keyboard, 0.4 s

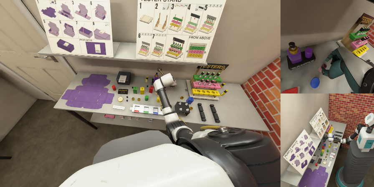R 225 629 527, -15 96 22, 83 0 56, 17, tips 15 24 125, 15 70 126, 6 43 74, -10 41 66, -22 39 60. Base. Head -14 55. Camera 711, 0 82 57, 100 0 0

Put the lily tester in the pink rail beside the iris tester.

> f17 w2 x1
